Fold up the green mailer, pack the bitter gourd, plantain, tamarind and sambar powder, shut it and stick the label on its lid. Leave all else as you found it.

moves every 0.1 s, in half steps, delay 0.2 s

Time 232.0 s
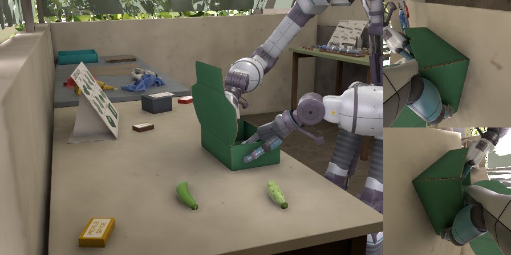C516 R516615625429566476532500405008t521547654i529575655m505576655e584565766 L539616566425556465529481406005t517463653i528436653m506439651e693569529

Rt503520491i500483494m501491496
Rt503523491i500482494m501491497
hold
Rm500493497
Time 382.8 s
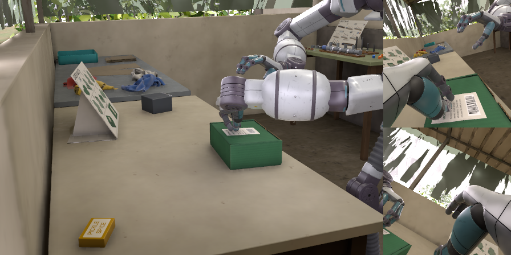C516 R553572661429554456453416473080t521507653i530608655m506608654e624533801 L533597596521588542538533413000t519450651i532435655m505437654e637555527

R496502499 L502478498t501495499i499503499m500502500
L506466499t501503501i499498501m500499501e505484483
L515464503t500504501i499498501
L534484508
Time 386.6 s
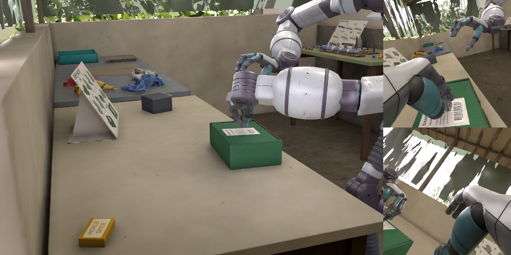C516 R553571665434558452453418466080t521507653i530608655m506608654e626523805 L542594597521588542538533413000t520449652i530436654m505437654e645556521

L500518500
L500512500
Lt501498500
hold
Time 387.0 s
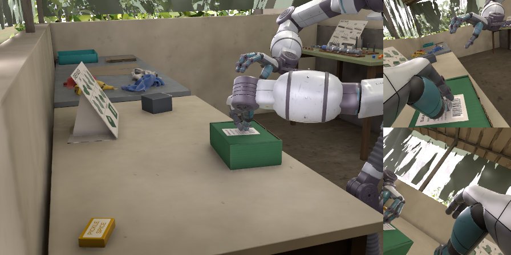C516 R553571665434557452454418466080t521507653i530608655m506608654e626523805 L542597598521588542538533413000t520450652i530436654m505437654e645557522

hold
L509470482t501503501i500498501m500496501
L520436464t500519503i501481503m499480503
L535420438t501536502i501463502m499464504e539462446
L554440418t500540500i499465500m501466500e554464441
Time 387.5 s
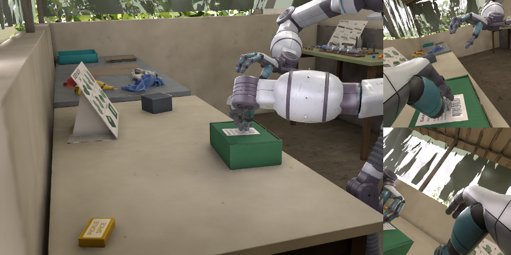C516 R553571665434558452453418466080t521507653i530608655m506608654e626523805 L543596597521588542538532413000t520449652i530435655m505436654e646557521

L563452402t501529499i499478498e566470439
L564460396t500514499i499487498m501487497e570472442
L566464396t501504500m500491499e571470446
L565460394i500495499e570468450
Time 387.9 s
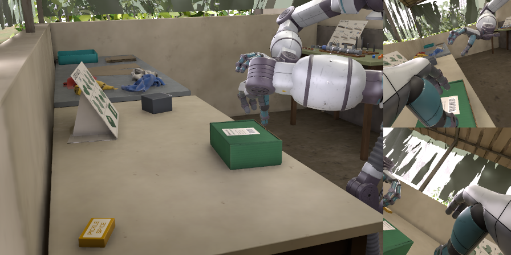C516 R553571665434557452454418466080t521507653i530608655m506608654e626523805 L552582581520589542538532413068t520488654i530399656m506400656e656550509

L565460394t501500500e569466454
L568462395e567464459
L568462395e566462463
L562464401e561464468
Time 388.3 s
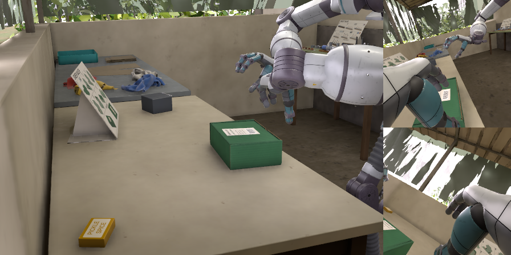C516 R553571665434558452453418466080t521507653i530608655m506608654e626523805 L565574559520588542538533414081t521493654i530392655m506391655e671544498

L539478436
L514492475
L500502498
hold
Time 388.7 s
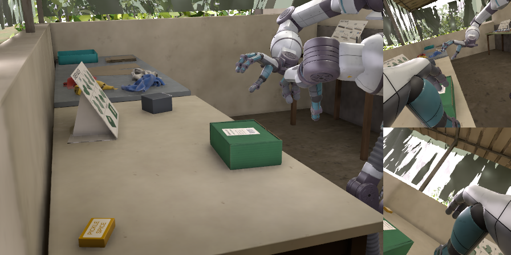C516 R553571664434557452454418466080t521507653i530608655m506608654e626523805 L577567541520588542538533414081t521493654i530392655m506391655e683537492

hold
hold
hold
hold
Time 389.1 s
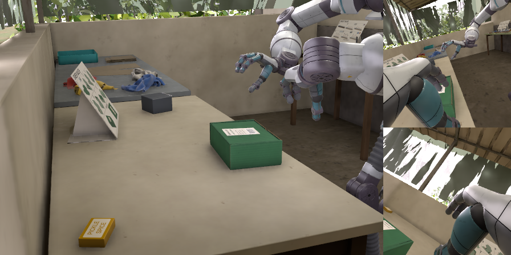C516 R553571665434558452453418466080t521507653i530608655m506608654e626523805 L577568541521588542538532413081t521493654i530392655m506391655e683537492

hold
hold
hold
hold
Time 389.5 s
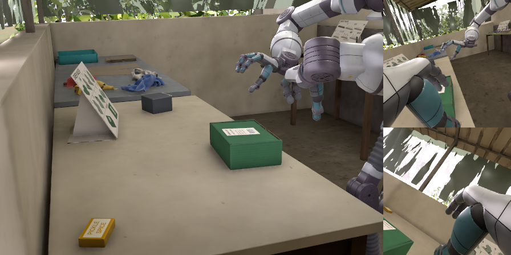C516 R553571665434557452453418466080t521507653i530608655m506608654e626523805 L577568541521588542538532413081t521493654i530392655m506391655e683537492

hold
hold
hold
hold
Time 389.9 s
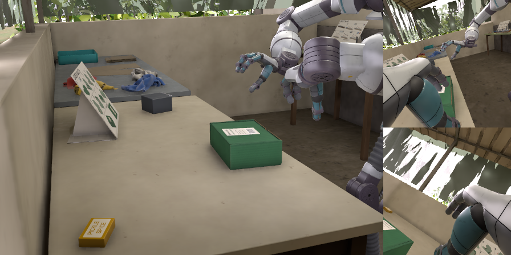C516 R553571665434557452453418466080t521507653i530608655m506608654e626523805 L577568541521588542538532413081t521493654i530392655m506391655e683537492

done
